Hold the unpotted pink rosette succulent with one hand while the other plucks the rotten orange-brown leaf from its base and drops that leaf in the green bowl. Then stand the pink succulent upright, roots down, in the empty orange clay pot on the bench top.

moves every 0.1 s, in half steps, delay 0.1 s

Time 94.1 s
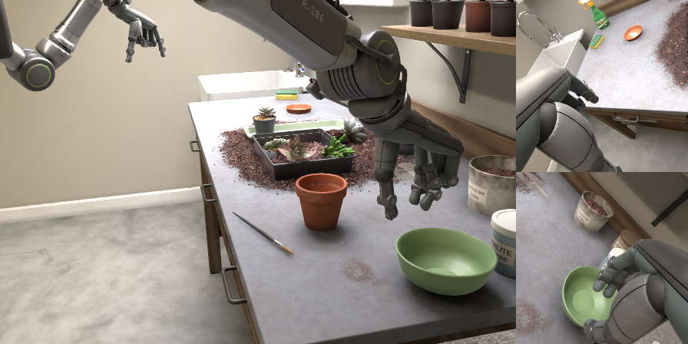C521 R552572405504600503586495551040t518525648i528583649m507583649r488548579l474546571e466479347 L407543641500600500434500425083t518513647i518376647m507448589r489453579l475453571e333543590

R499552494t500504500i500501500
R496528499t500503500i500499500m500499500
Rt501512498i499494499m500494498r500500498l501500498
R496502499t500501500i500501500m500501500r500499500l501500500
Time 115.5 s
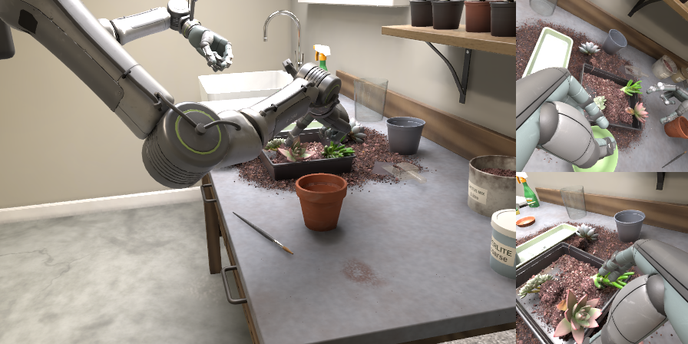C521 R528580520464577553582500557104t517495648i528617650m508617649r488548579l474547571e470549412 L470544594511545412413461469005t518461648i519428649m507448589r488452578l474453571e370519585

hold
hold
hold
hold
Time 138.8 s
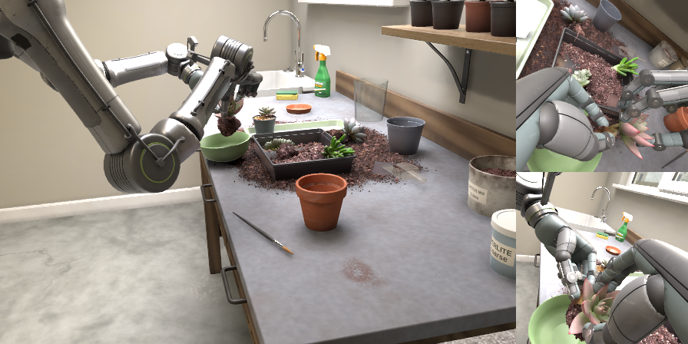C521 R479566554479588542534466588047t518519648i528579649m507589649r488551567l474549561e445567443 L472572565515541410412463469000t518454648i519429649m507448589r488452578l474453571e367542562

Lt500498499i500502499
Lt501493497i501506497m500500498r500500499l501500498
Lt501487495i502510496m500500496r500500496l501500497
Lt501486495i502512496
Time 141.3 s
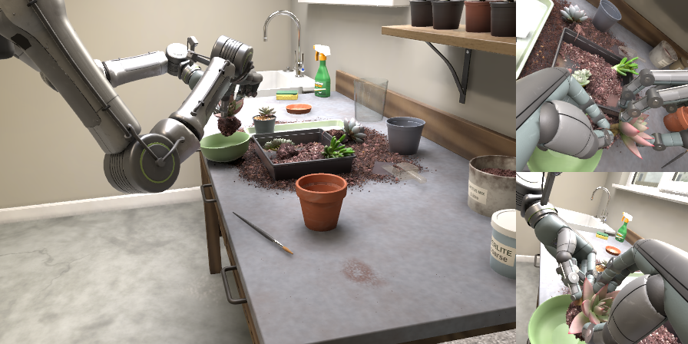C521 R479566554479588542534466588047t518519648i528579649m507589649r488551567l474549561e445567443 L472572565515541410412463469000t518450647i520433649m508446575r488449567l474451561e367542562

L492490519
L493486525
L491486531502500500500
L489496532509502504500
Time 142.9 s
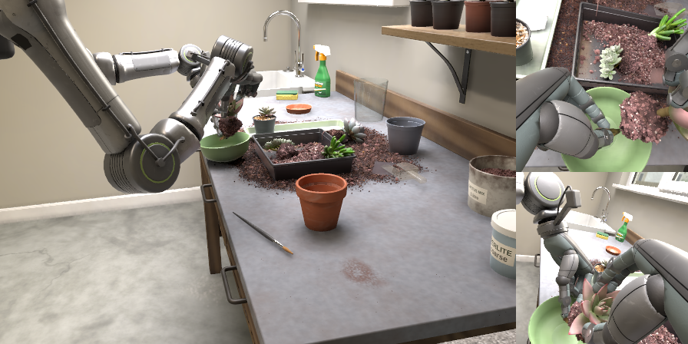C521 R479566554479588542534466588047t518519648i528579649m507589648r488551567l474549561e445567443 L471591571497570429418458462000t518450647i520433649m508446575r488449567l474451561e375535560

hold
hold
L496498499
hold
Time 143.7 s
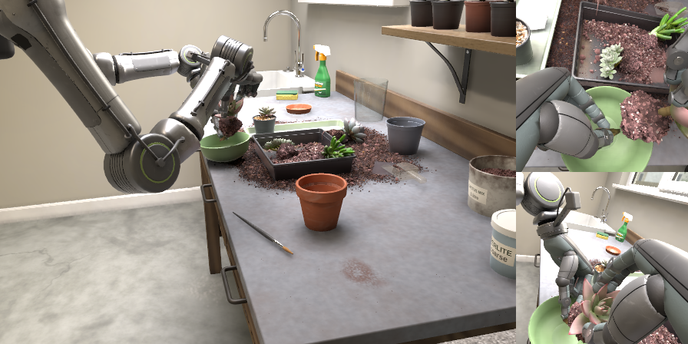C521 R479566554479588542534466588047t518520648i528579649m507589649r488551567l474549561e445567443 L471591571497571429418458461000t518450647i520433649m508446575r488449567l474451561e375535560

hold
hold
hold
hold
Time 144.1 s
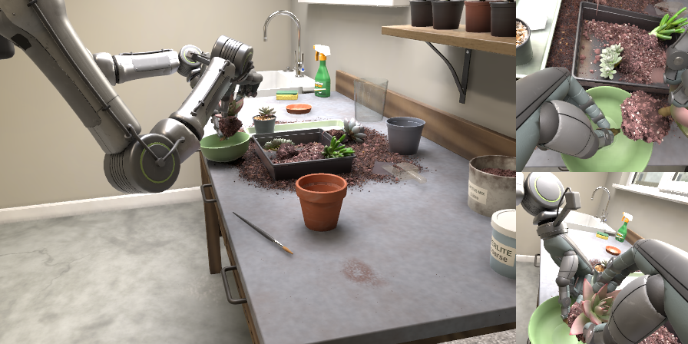C521 R479566554479588542534466588047t517520647i528579649m507589649r488551567l474549561e445567443 L471591571497571429418458461000t519451648i520433649m508446575r488449567l474450561e375535560

hold
hold
Lt502492498i501507498
Lt500499500i500501500
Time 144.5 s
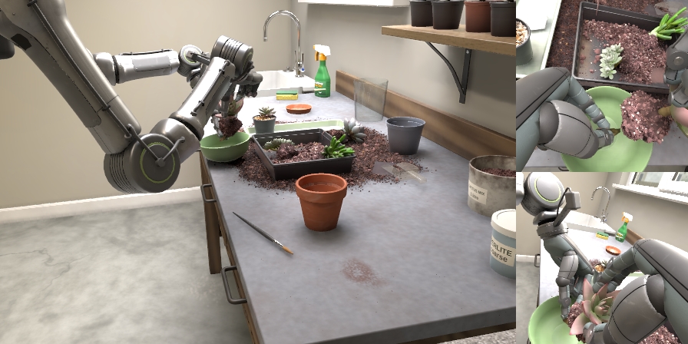C521 R479566554479588542534466588047t517520647i528579649m507589649r488551567l474549561e445567443 L471591571497571429418458461000t519451648i520433649m508446575r488449567l474450561e375535560

Rt501510499 Lt500501500i500499500
hold
Lt500501499i500499499
Li500499500
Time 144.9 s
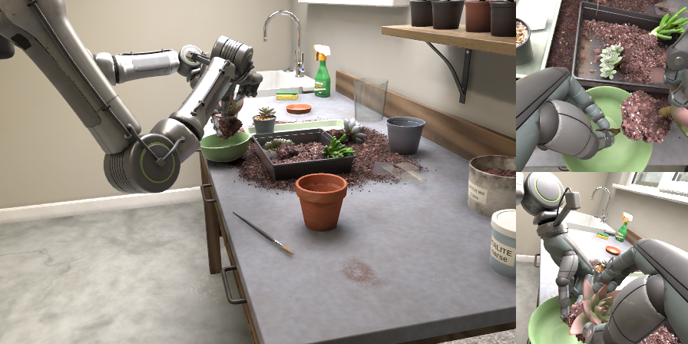C521 R479566554479588542534466588047t518520648i528579649m507589649r488551567l474549561e445567443 L471591571497571429418458461000t518453648i520432649m508446575r488449567l474450561e375535560

Lt500504500i499496500
Lt500510500i499492500m500499504r500503503l500500503
Li499494500m500500506r500503508l501503506
Lm500504507r500502507l501504505
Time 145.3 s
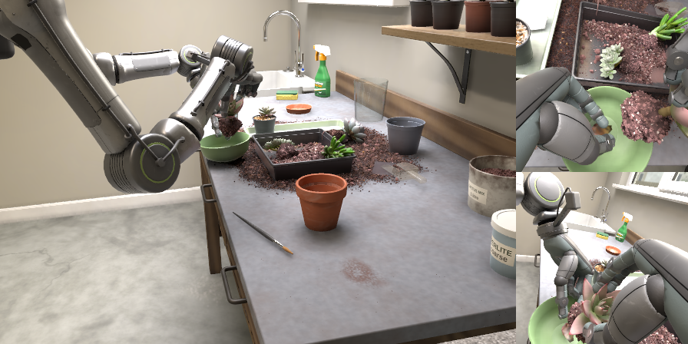C521 R479566554479588542534466588047t518520648i528579649m507589649r488551567l474549561e445567443 L471591571497571429418458461005t518459648i519426649m508446577r488451568l474450562e375535560

L496492501i499500500m500502507l501502505
L496484507i500501500m500499505r500500502
R499496496 L498470520i500501500m500498504r500500502l500500503
R505496485497502497500 L497452534m500500503r500500502
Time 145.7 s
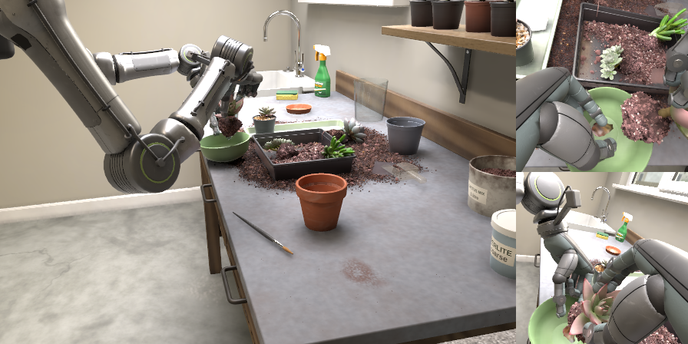C521 R479566554479588542534466588047t518520648i528579649m507589649r488551567l474549561e445567443 L471591571497571429418458461009t518463647i518424649m508448584r488452574l474453568e375535561

R515492467495504497500 L493436550m500500502r500500503l500500502
R527488442491506496500 L486424566m500500502
R540484419487506495500 L478416581l501500501
R551482398483508494500 L473412588
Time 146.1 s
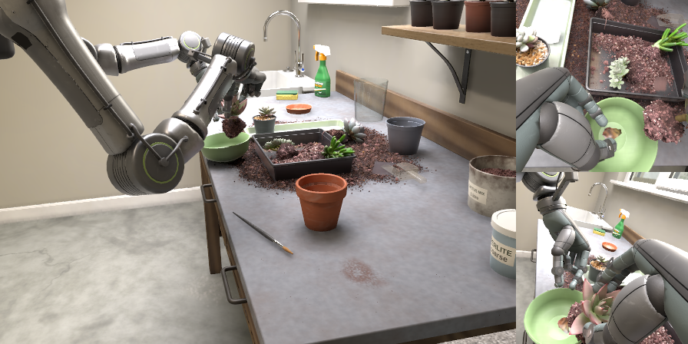C521 R482566548481590540536469588047t518520648i528579649m507589649r488551567l474549561e447566439 L471581580497571429418458461009t518463648i519425649m508448588r488452578l474453571e375531566

R558480386479510493500 L469412594
R561478380479510493500 L467414593
R564480377477510493500 L468418591
R564478377477510493500 L470426580
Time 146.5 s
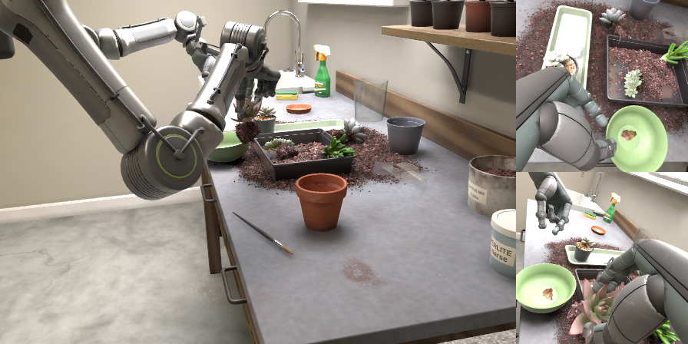C521 R492563529486594530539477589047t518520648i528579649m507589649r488551567l474549561e458560424 L466567595497571429418458461009t518463648i519425649m508448588r488452578l475453571e373524577

R564478377477512493500 L475438566
R564478377477512493500 L482452547
R564480377477512493500 L485468532
R564480377477510493500 L490480516
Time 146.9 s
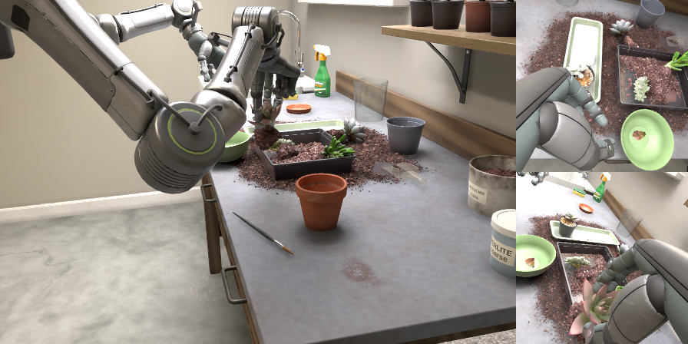C521 R503560509492598519545487589047t518520648i528579649m507589649r488551567l474549561e469547404 L463558606497571429418458461009t518463648i519425649m508448588r488452578l475453571e372515585

R564478377477510493500
R564478377477510493500
R564478377477510493500
R563480379477512491500
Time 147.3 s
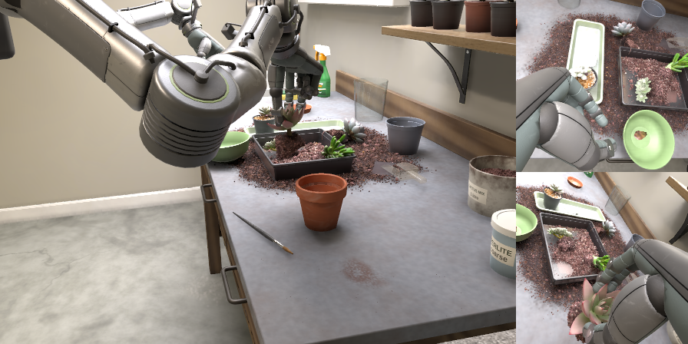C521 R514558488496600507549496587047t518520648i528579649m507589649r488551567l474549561e476530386 L463556607497571429418458461009t518463647i519425649m508448588r488452578l475453571e372513587

R560486384479510491500
R550500402483510494500
R537514426487506495500
R520526457
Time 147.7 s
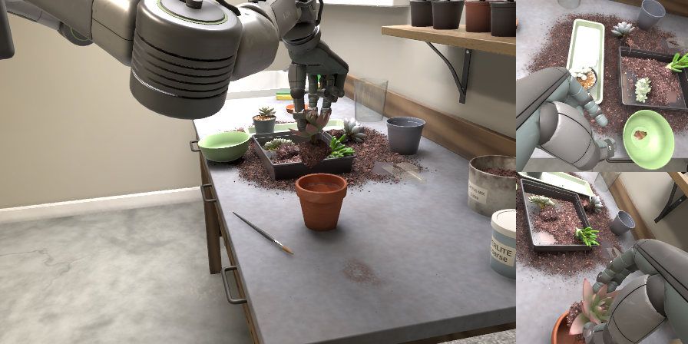C521 R523556472500600497554503584047t518520648i528579649m507589649r488551567l474549561e479512372 L463556607497571429418458461009t518463648i519425649m508448588r488452578l475453571e372513587

R506528481
R499518494
hold
Rt502510499
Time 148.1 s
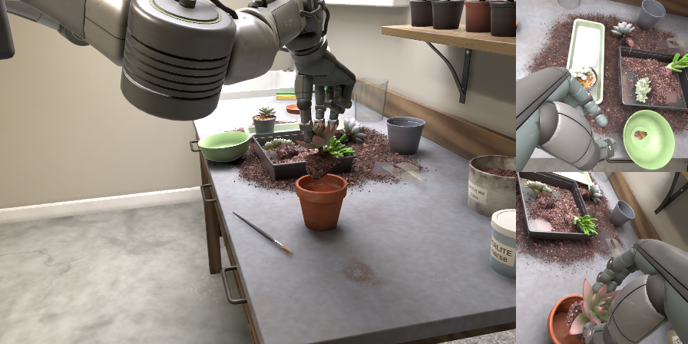C521 R526561466501600494555505584047t518520648i528579649m507589649r488551567l474549561e477511369 L463556607497571429418458461009t518463648i519425649m508448588r488452578l475453571e372513587

hold
L495498497
hold
hold
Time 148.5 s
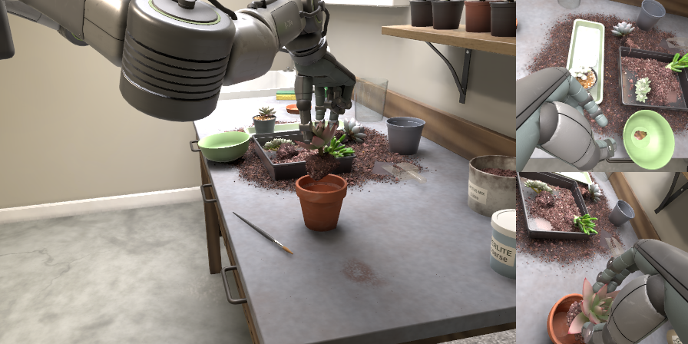C521 R526561466501600494555505583047t519520648i528579649m507589649r488551567l474549561e477512369 L463556607497571429418458461009t518463647i519425649m508448588r488452578l475453571e372513587

hold
hold
hold
Rt499510499
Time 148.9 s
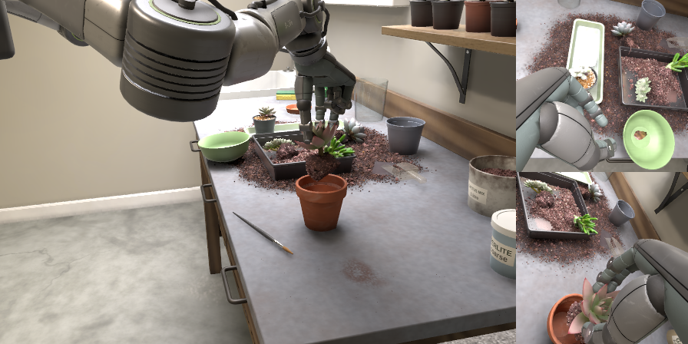C521 R526561466501600494555505583047t519520648i528579649m507589649r488551567l474549561e477512369 L463556607497571429418458461009t518463647i519425649m508448588r488452578l475453571e372513587

hold
hold
hold
hold
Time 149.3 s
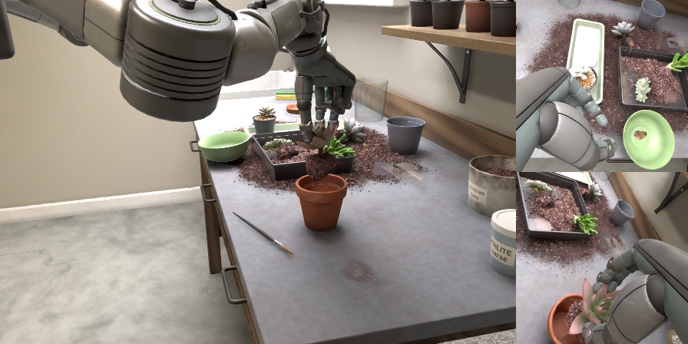C521 R526561466501600494555505583047t519520648i528579649m507589649r488551567l474549561e477512369 L463556607497571429418458461009t518463648i519425649m508448588r488452578l475453571e372513587

hold
hold
hold
hold
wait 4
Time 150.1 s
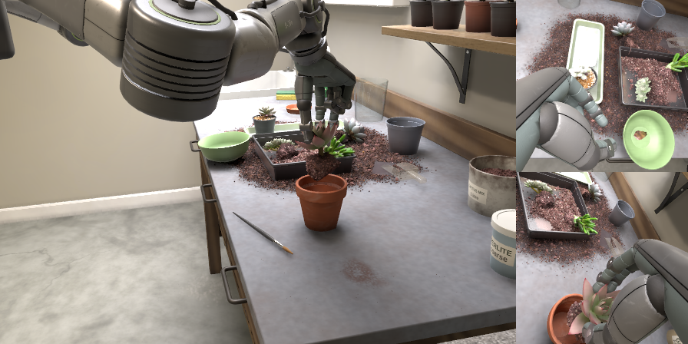C521 R526561466501600494555505583047t519520648i528579649m507589649r488551567l474549561e477512369 L463556607497571429418458461009t518463647i519425649m508448588r488452578l475453571e372513587

hold
hold
hold
hold
hold
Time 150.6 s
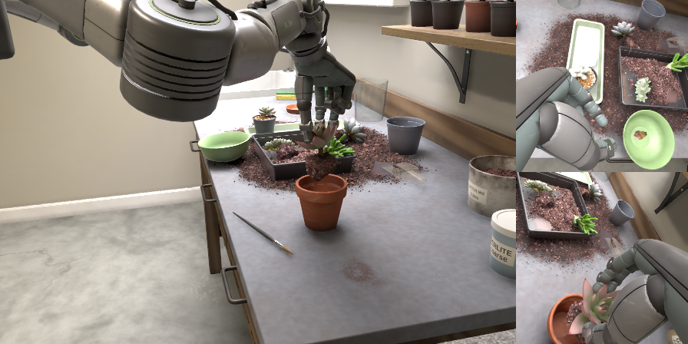C521 R526561466501600494555505583047t518520648i528579649m507589649r488551567l474549561e477512369 L463556607497571429418458461009t518463648i519425649m508448588r488452578l475453571e372513587

hold
R498510500504500501500
R500522500507500504500
R500536500509500506500
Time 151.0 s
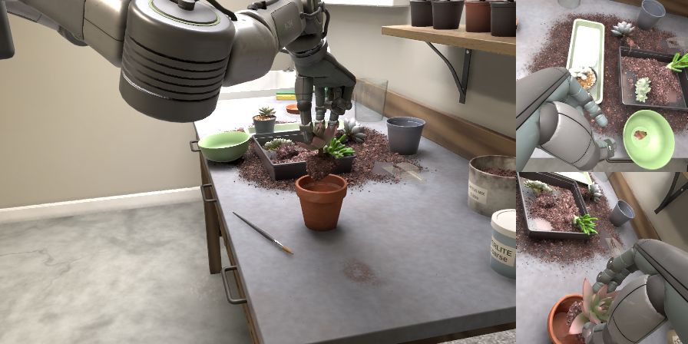C521 R526562466500600495555504584047t518520648i528579649m507589649r488551567l474549561e477512369 L463556607497571429418458461009t518463647i519425649m508448588r488452578l475453571e372513587

R500542500511500505500
R498544500
R496542499
R496540501502500500500
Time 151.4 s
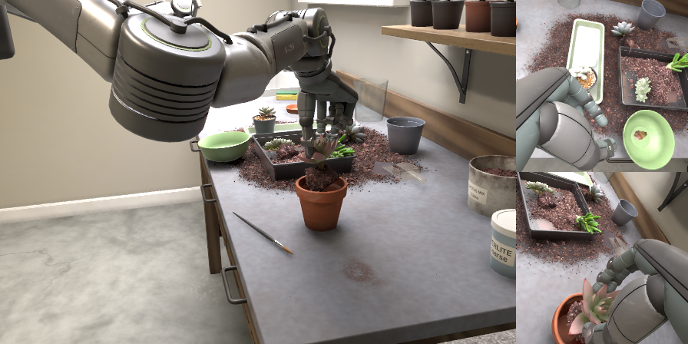C521 R527569466498600500555501584047t518520648i528579649m507589649r488551567l474549561e474517369 L463556607497571429418458461009t518463647i519425649m508448588r488452578l475453571e372513587

R496538499
R496536499
R498534500
R496528499
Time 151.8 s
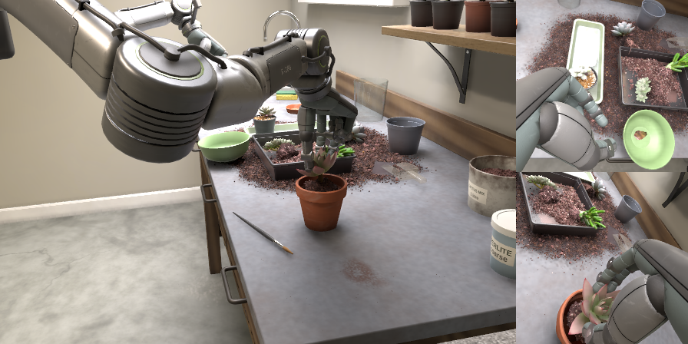C521 R527576466497600500555501584047t518520648i528579649m507589649r488551567l474549561e471523371 L463556607497571429418458461009t518463648i519425649m508448588r488452578l475453571e372513587

R496522499
R496518499
R498518500
R498516500
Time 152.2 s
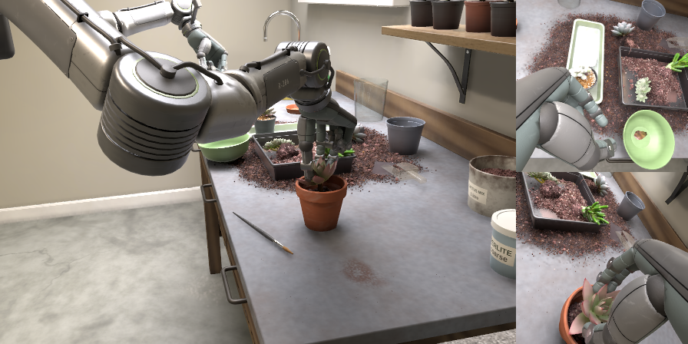C521 R527580466497600500555501584047t518520648i528579649m507589649r488551567l474549561e469527372 L463556607497571429418458461009t518463648i519425649m508448588r488452578l475453571e372513587

R498514500
hold
hold
R496500499
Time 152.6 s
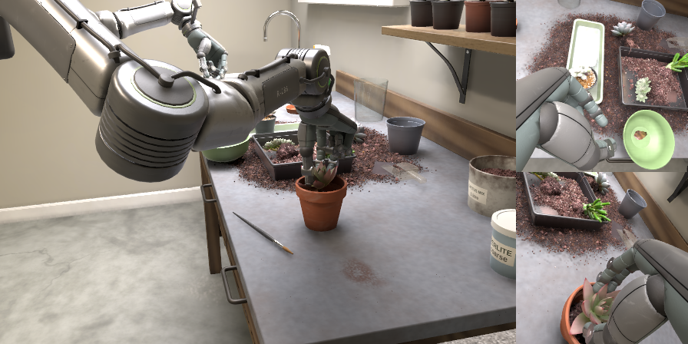C521 R527583466497600500555501584047t518520648i528579649m507589649r488551567l474549561e468529373 L463556607497571429418458461009t518463647i519425649m508448588r488452578l475453571e372513587

hold
hold
hold
hold
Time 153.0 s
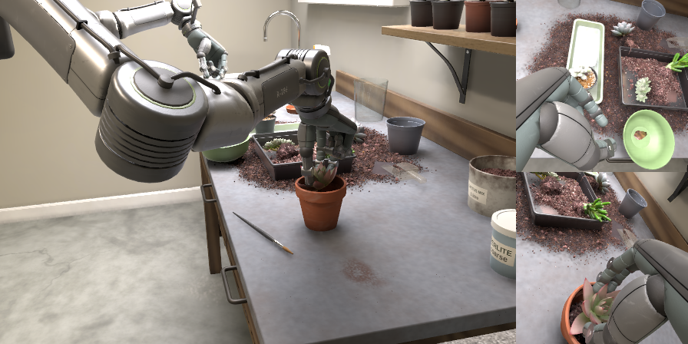C521 R527583466497600500555501584047t518520648i528579649m507589649r488551567l474549561e468529373 L463556607497571429418458461009t518463648i519425649m508448588r488452578l475453571e372513587

hold
hold
hold
hold
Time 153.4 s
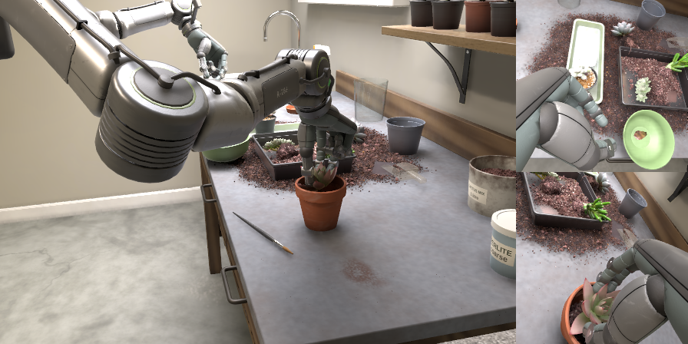C521 R527583466497600500555501584047t518520648i528579649m507589649r488551567l474549561e468529373 L463556607497571429418458461009t518463648i519425649m508448588r488452578l475453571e372513587

hold
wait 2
R496496499t500505499i500497499m500496499
R496494499t500501500i500499500m500499500
R496492499t500499500i500501500m500501500
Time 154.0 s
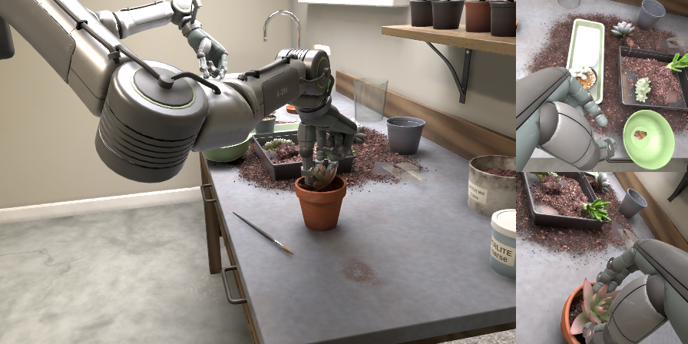C521 R527583466497600500555501584047t518520647i528579649m507589649r488551567l474549561e468529373 L463556607497571429418458461009t518463647i519425649m508448588r488452578l475453571e372513587

R498490500
Rt500499500i500501500m500501500
R496490501t500499500i500501500m500501500
R496484501t500495500i500505500m500505500
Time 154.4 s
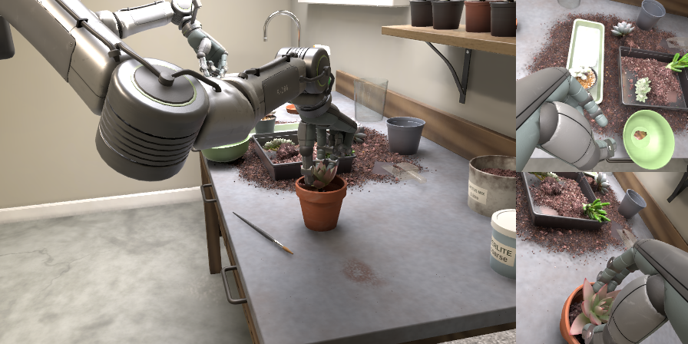C521 R527582466497600500555501584051t518518648i528581650m508591649r488551567l474549561e468529372 L463556607497571429418458461009t518463648i519425649m508448588r488452578l475453571e372513587

R496474501t500493500i500512499m500507499r500500504l500500503
R498456500t500495500i500513499m500505499r500498504l500498504
R496438501t500499500i500510500m500501500r500497508l501498507
R489426514500496500500t500502500m500498500r500499505l500499504
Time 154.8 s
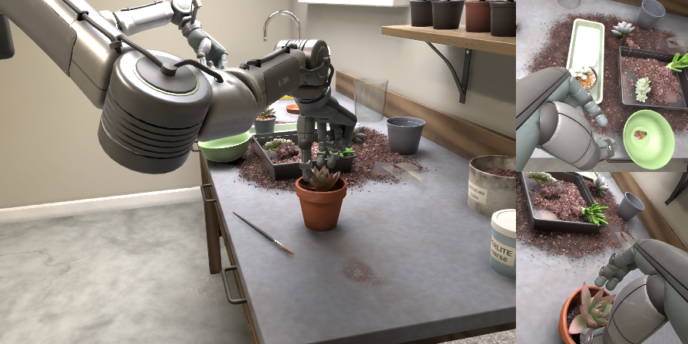C521 R527578467498600500555501584066t518512648i528593649m508598648r488550570l474548564e470526372 L463556607497571429418458461009t518463647i519425649m508448588r488452578l475453571e372513587

R474426533500492500500t500503500r500500504l500500504
R455448564502486500500m500499500r500500502l500500502
R439474591502480498500r500499503l500500502
R427496609502476498500r500500502l501500502
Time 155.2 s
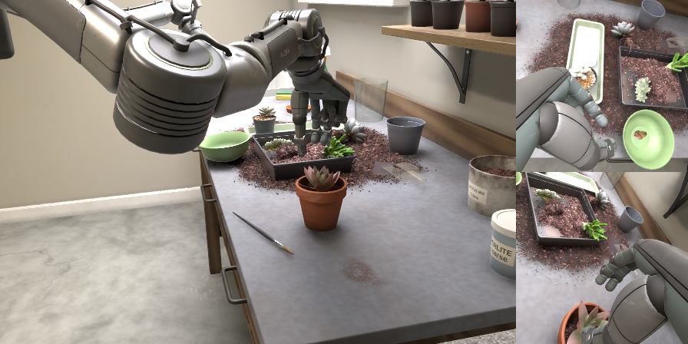C521 R523568473498600501551501586064t518515648i528596649m508596649r488548576l474547569e474521372 L463556607497571429418458461009t518463647i519425649m508448588r488452578l475453571e372513587

R423504618502474498500r500500502
R421506620502474498500l501499501
R419506619502472498500
R419506619502472498500
